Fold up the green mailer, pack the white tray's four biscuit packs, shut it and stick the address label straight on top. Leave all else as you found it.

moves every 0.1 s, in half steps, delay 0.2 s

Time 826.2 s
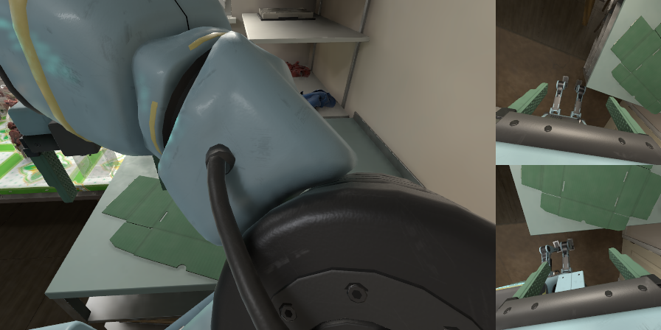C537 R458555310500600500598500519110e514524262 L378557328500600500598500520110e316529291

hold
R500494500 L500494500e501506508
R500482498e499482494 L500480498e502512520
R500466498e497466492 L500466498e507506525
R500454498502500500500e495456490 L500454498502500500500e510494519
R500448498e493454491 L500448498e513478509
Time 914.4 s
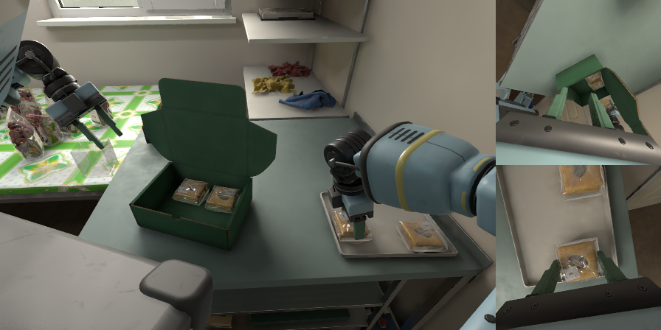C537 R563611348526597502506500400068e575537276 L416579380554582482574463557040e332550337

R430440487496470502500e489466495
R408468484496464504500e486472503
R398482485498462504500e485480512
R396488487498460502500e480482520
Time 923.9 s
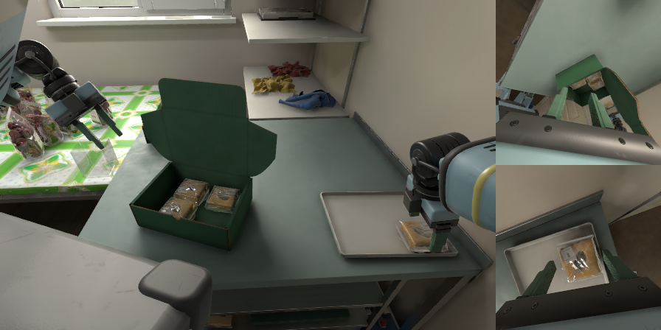C537 R601617341526597498493500400087e582546267 L416579379554582483573463557040e332550337

hold
hold
hold
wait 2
R500498500
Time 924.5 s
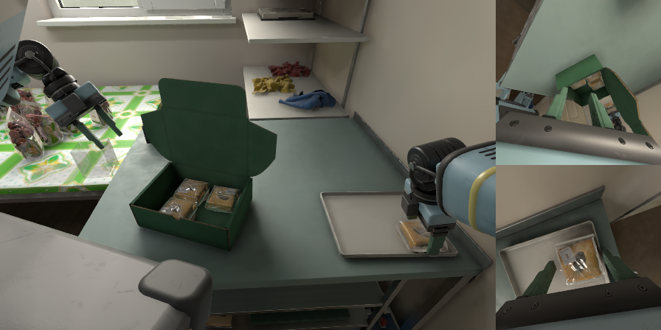C537 R601619341526597498493500400087e582547267 L416579379554582483573463557040e332550337

hold
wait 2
R502500500500500500497
R502500500500500500496
R500500500
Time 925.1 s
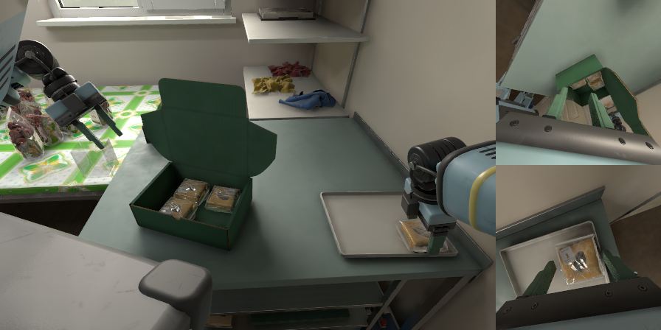C537 R601618341526597498494500400084e582547267 L416579379554582482573463557040e332550337

R498500500500500500497
hold
R500500500500500500497
hold
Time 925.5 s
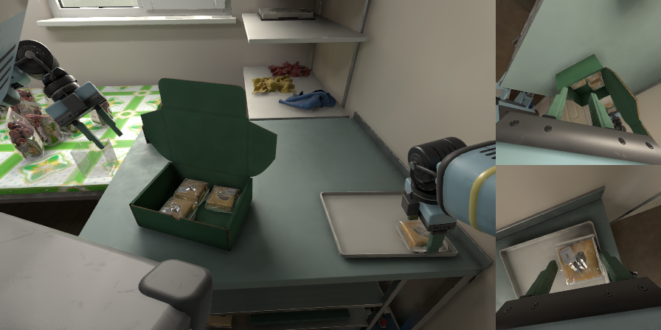C537 R601618341526597498493500400080e582547267 L416579379554582482573463557040e332550337

R500500500500500500497
hold
R500500500500500500497
hold
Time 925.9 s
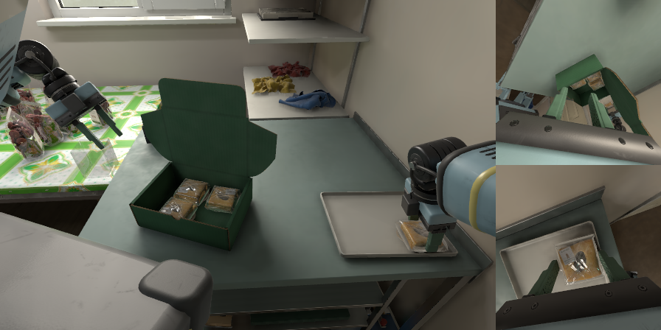C537 R601618341526597498493500400074e582547267 L416579379554582482573463557040e332550337

R500500500500500500497
hold
R500500500500500500497
hold
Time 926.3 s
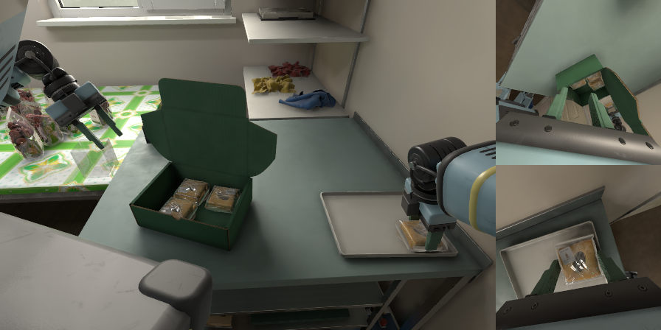C537 R601618341526597498493500400068e582547267 L416579379554582482573463557040e332550337

hold
R500500500500500500497
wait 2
R500454500
R496410500
R476398501500492500500
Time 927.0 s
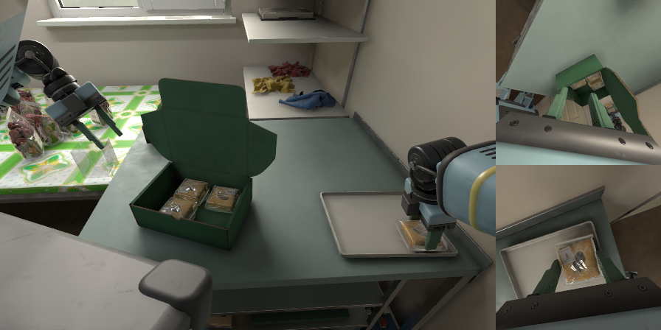C537 R601618341526597498494500400065e582545266 L416579379554582482573463557040e332550337

R452416499498480502500
R424448502498470504500
R404478504496464504500
R394490503496462504500
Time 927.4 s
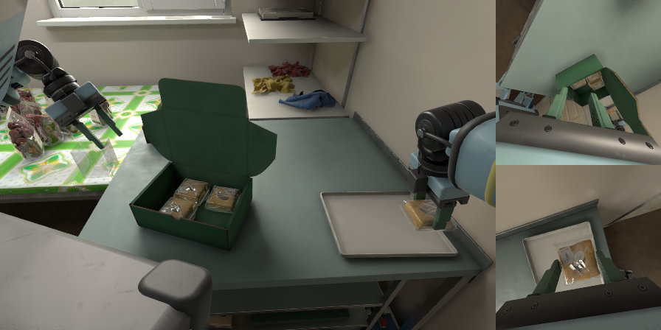C537 R593597341525597501504500400065e581539263 L416579379554582482573463557040e332550337

R392492503498460504500e494484503
R394494503500460504500e491480509
R394494503500462504500
R392494503500462502500
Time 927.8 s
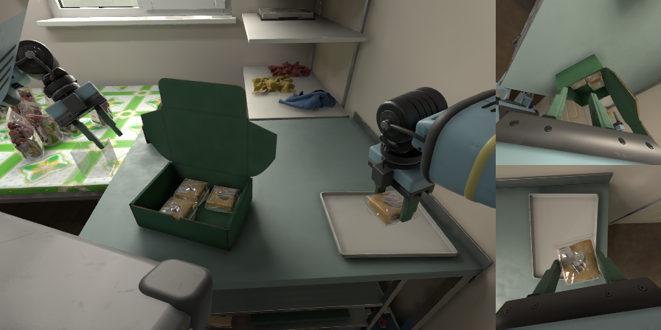C537 R570595341521597507533499406065e580536264 L416579379554582482573463557040e332550337

R394496503500460502500
R392494503500460502500
R394494505500460500500e476478535
R394496509500460500500
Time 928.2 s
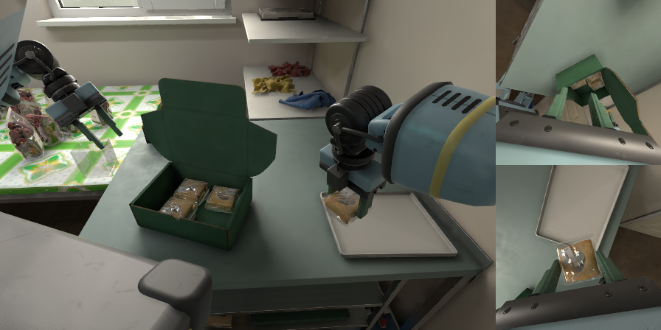C537 R547594342517598513560500420065e577533270 L416579379554582482574463557040e332550337

R395498513502462500500
R395500517502462500500
R396502521504460498500e456486555
R396502521504460498500e450486556
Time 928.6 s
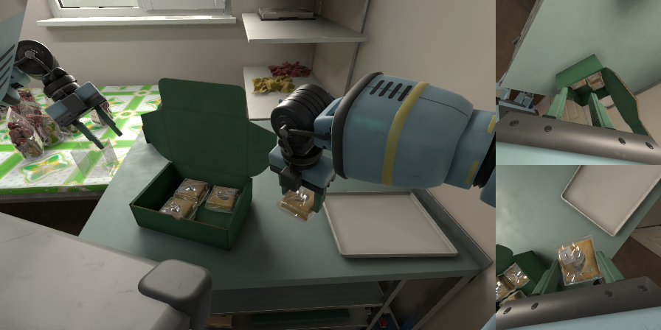C537 R523593344513597518581500441065e569530281 L416579379554582482574463557040e332550337

R396502521504464498500e444488556
R396504521502474498500e436492559
R396504523502486500500e428494560
R398510527e422498559
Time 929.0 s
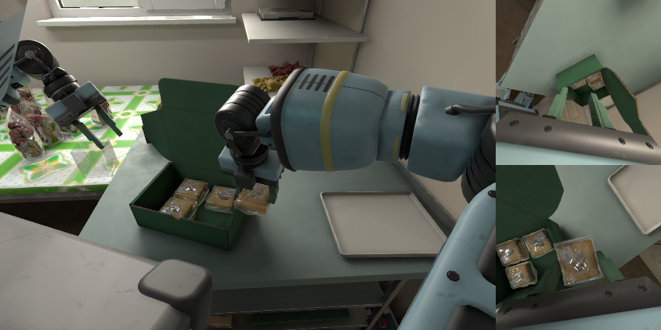C537 R500593348509597524594499467065e555527294 L416579379554582482574463557040e332550337

R409516530e421502553
R444512518e451506531
R483504506
hold
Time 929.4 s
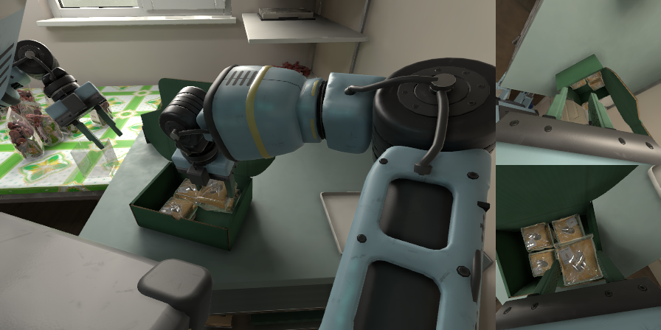C537 R478596353508597524595499470065e540527304 L416579380554582482574463557040e332550337

hold
hold
hold
R500526498
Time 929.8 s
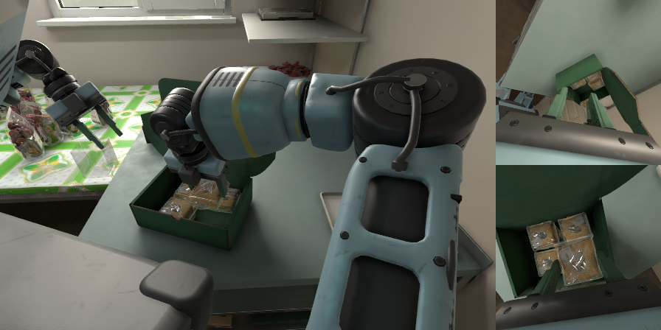C537 R478596354508597525595500470065e540527304 L416579379554582483574463557040e332550337

R502554496
R499564492
R497558490
R499536492
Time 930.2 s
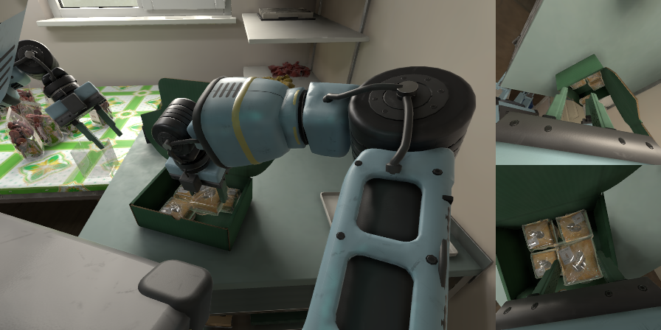C537 R478604353508597525595500470065e540532306 L416579379554582483573463557040e332550337

hold
hold
hold
R500500502
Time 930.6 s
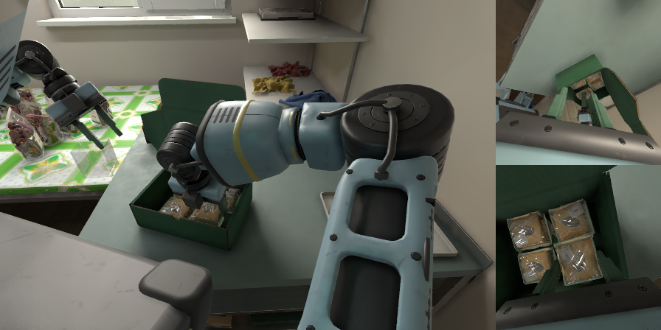C537 R478610352508597525595500470065e540534307 L416579379554582483573463557040e332550337

R500504502
R500510500
R500512500
R500512500
R500510500
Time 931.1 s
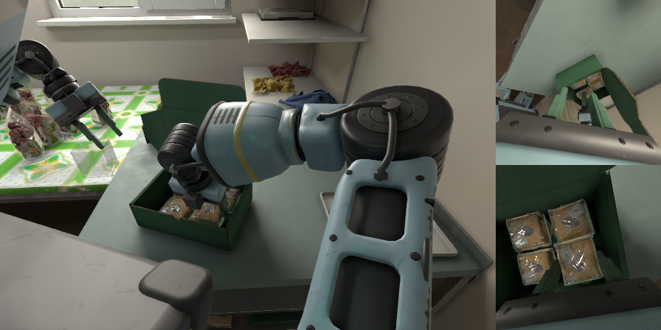C537 R478611352508597525595500470065e540535307 L416579379554582483573463557040e332550337

R500510500
R500512500
R500512500
R500510500
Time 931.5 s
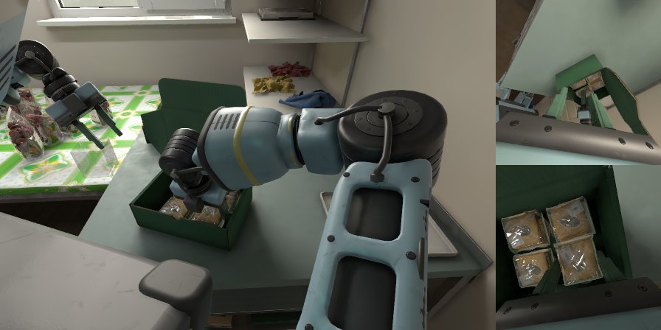C537 R478614352508597525595500470065e540537308 L416579379554582483573463557040e332550337

R500510500e494500503
R500512500
R500510500
R500512500
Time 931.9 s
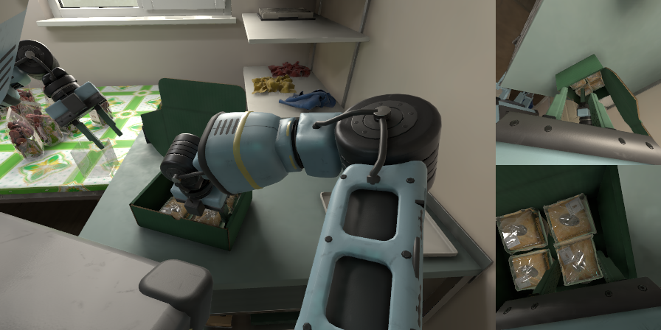C537 R478616352508597525595500470065e540537308 L416579379554582483573463557040e332550337

hold
hold
hold
hold
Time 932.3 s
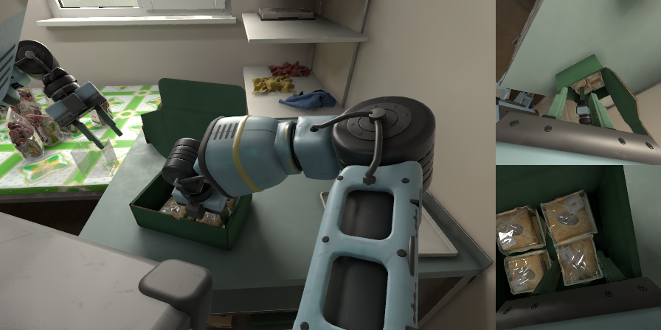C537 R478618352508597525595500470065e540538309 L416579379554582482573463557040e332550337

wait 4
R500500500500500500522 L517462492488486497540
L535424484477472494540
R500494500 L541412484473468493540
R500482500 L542414494471470493540
R500450500 L537420522469470493540e538466518
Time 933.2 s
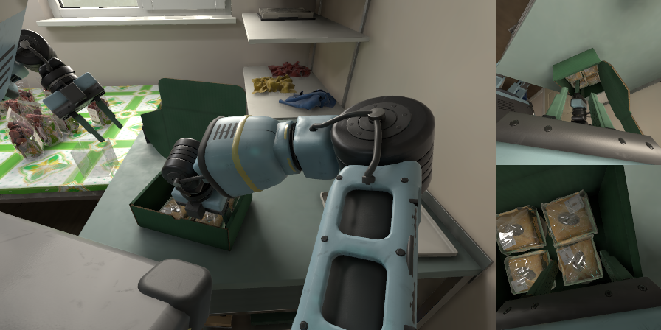C537 R478618352508597525595500470087e539538309 L421568378559578481564468570040e335546338

R500416500 L535430549469470495539
R502400500 L533446567469472495500
R508402497500502502500 L538464572469472493500
R522418496501512512500 L555496548473478495500
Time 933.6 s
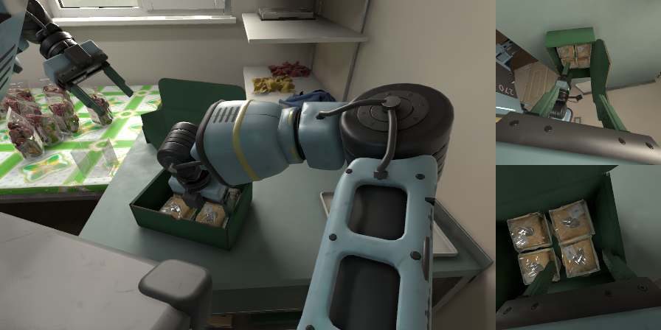C537 R478604352508597525595500470087e541530305 L429552384567571479544485588084e346540344

R536436494502524522500e556482456 L568522519482486498500
R548456493502534534500e571498448 L549522503492492499500
R553470492502540540500
R553480490498542542500 L500500500
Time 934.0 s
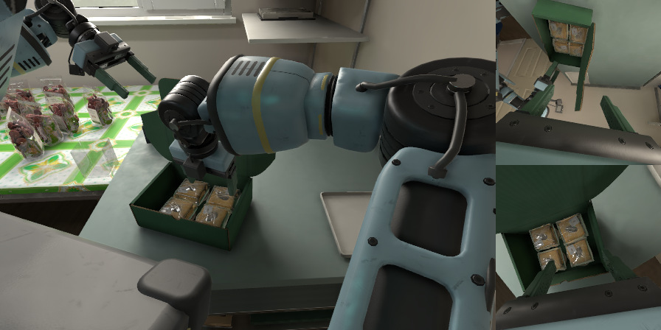C537 R484588351499597526590512458087e552526296 L441552393573565476531500595087e356540349

R555480492494542543500
R557480492492540543500
R557482492490540543500
R557482492487540544500
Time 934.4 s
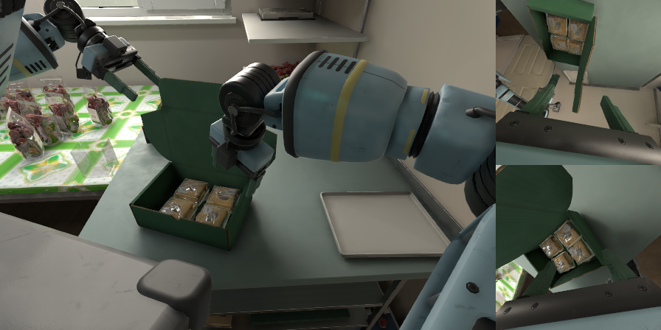C537 R496583349477593527564536432087e569533282 L441552393573564477530500595087e356541348

R555480492485538544500
R555480492482536542500e536528442
R556482494478536543500e529526449
R557482504476534543500e520528464
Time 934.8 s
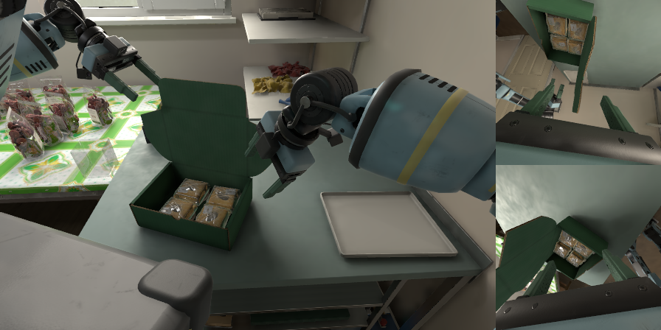C537 R509578348455585528527543414087e579541269 L442552393573564477530500595087e356541348

R554486516474532543500e514524476
R546490531470530543500
R535492545470528541500 L500500500
R528498557470524539500
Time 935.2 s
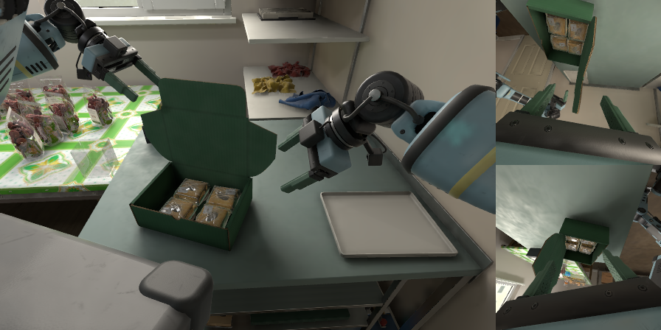C537 R521574350436572527491528404087e583546264 L442552393573564477530500595087e356540348

R525498568473520533500
R525500580484512520500
R526500590
R514502593
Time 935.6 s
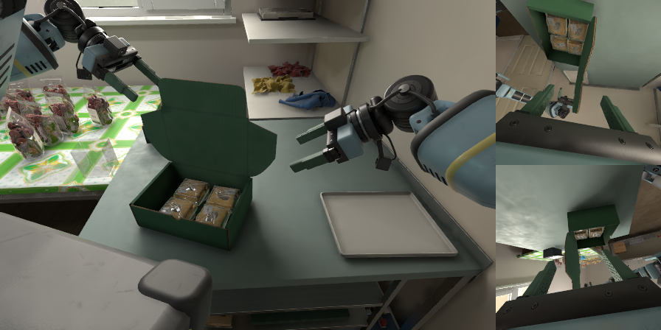C537 R527574363422558524471501404087e578550276 L442552393573564477530500595087e356541348

R496506591
R461508572e439494573
R431512552
R447508528
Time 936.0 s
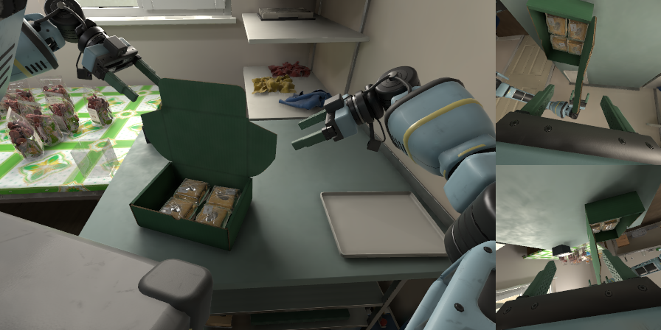C537 R528575383421557524470499404087e564551294 L442552393573564477530500595087e356541348

R481502508
hold
hold
hold
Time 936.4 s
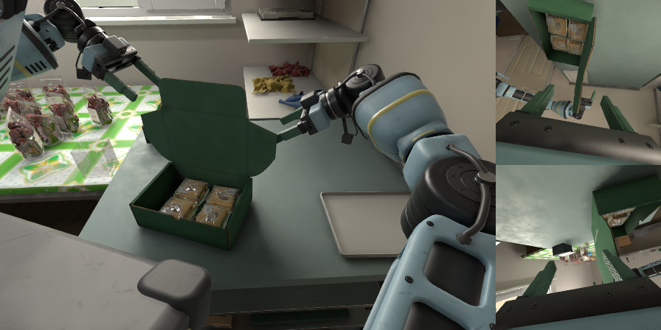C537 R519576387422557524470500405087e561551297 L441552393573564477530500595087e356541349

Re500508502
Re500518504
R500500500e500522502
Re499522506
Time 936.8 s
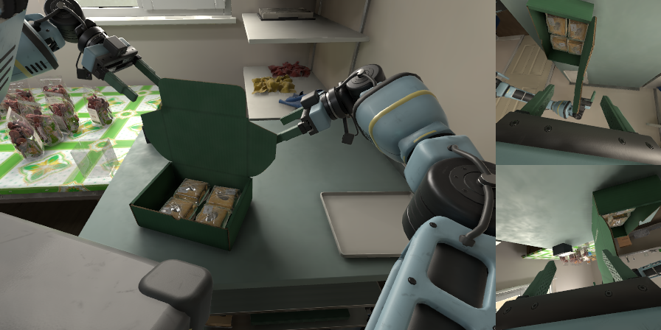C537 R519576388422557524470500405087e561553297 L441552393573564477530500595087e356541348

R498500500e498520504
Re498520504
hold
R500500500
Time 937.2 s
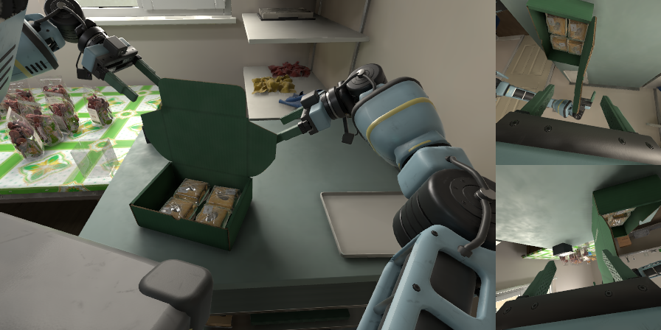C537 R519576387422557524470500405087e561557298 L441552393573564477530500595087e356541349

hold
hold
R500500500500500500460 L515516494500500500460
R500500498 L531532489500500500460
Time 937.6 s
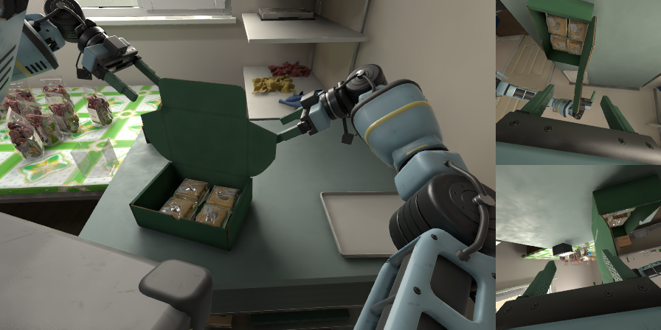C537 R519576388422557524470500405087e561557298 L442552393573564477530500595087e356541349

R497500486 L539538486500500500460e504510504
R493500475 L537536486500500500462e506504503
R491500469 L537534486e509512505
R491502471e524512475 L533534488e509514505
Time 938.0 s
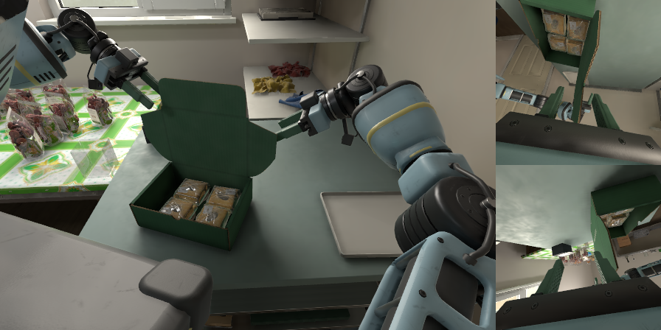C537 R518576385422557525470500405047e564558295 L449560390573564477530500595039e357543349

R494500483 L519520494
L508508497
R500498500
hold
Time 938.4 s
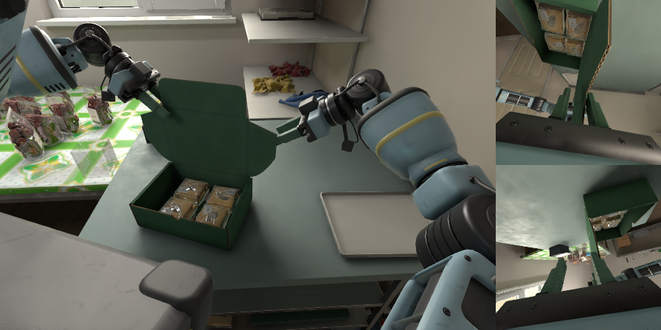C537 R517576381422558525470500405047e567559292 L454564389573564477530500595030e358544350

hold
hold
L498498500500500500470
hold
L500500500
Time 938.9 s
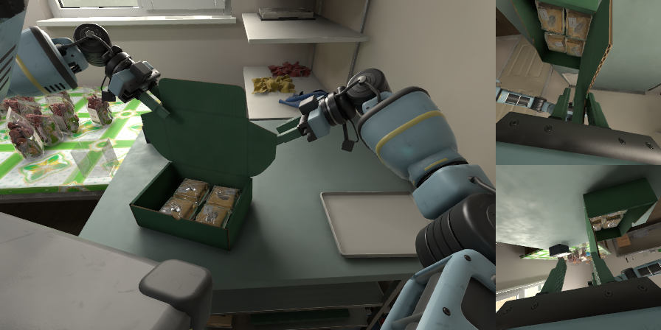C537 R517576381422557524470500405047e567559292 L454564389573564477530500595020e358545350

hold
hold
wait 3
R495500490
R487500471
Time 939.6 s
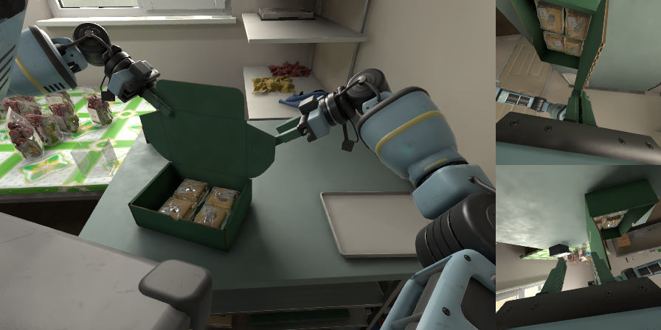C537 R517576381422557524470500405047e567559292 L454564389573564477530500595003e358544350

R480500460
R472500461
R462500468
R454500479 L502500504500496500500
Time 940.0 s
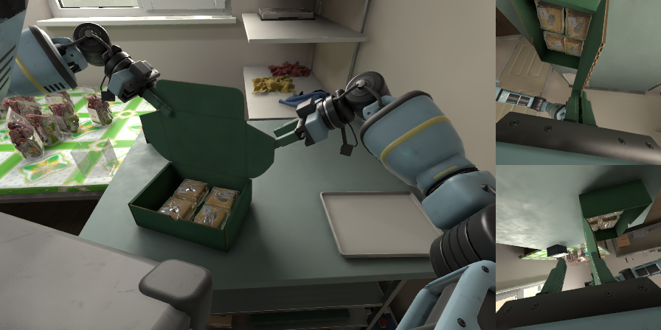C537 R514576374422558525470500405047e572560286 L454564388573564476531500595003e359545350

R449502489
R446502500
R447502510
R449502515
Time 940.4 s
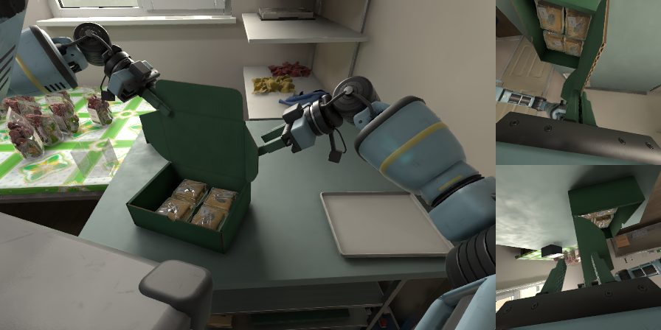C537 R505576370422558524470500405047e572561286 L453564389573564476531500595003e358545350

R454500521
R459500532
R473500531
R488500515
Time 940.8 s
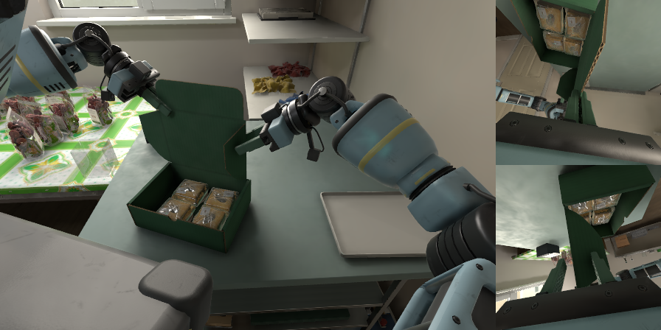C537 R495576373422558524470500404047e567560292 L453564389573564477530500595003e358545350

hold
hold
R498500502500500500460
R498500502500500500460
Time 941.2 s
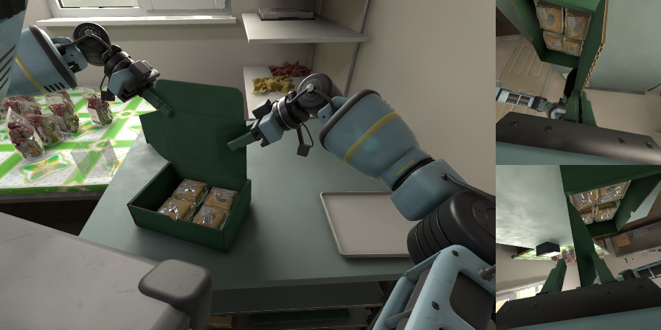C537 R493576376422558524470500405047e566560294 L454564389573564477530500595003e358544350

R498500502500500500460
R500500502500502500469
hold
R502500502
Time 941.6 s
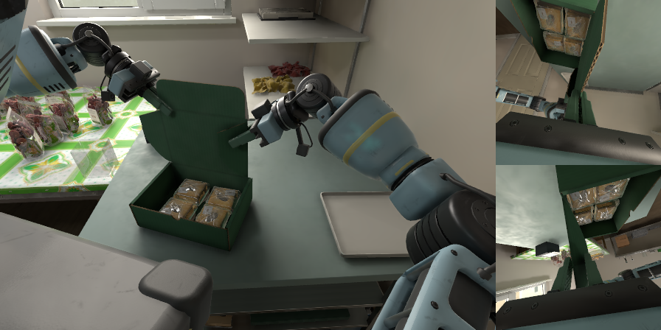C537 R492576376422558524471500404010e565560294 L454564389573564478529500596003e358544350

hold
hold
L498500498500500500510
hold
L500500500
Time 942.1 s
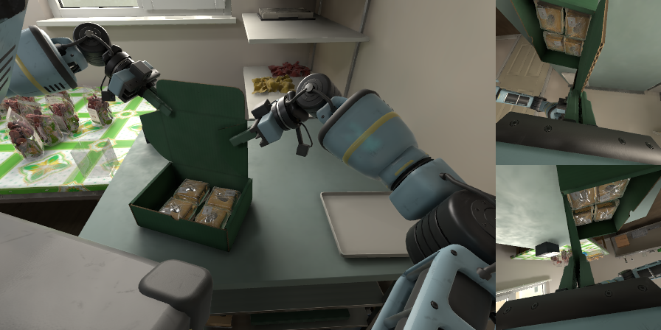C537 R492576376422558524471500404007e565560294 L454564389573564478530499596003e358544350

hold
L483488506
L450466517
L433458535
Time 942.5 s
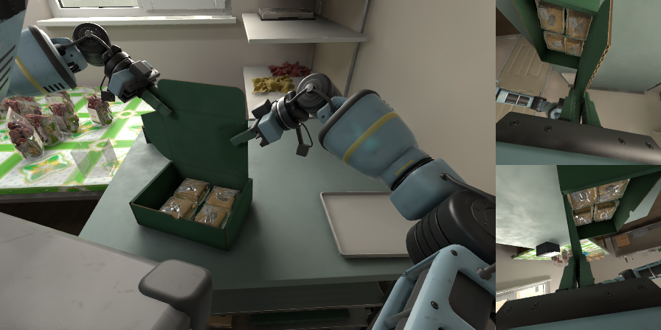C537 R492576376422558524470500405007e565560294 L454564389573564478530500595013e358544350

L438474557
L456512561
L475552545
L484582524
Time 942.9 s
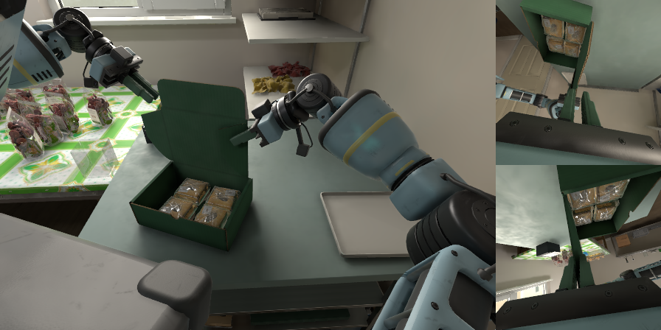C537 R492576376422558524470500405007e565560294 L440557398574564478529499596013e358544350

L489594507e482538502
L488574485e467526493
L488536463
L491506451
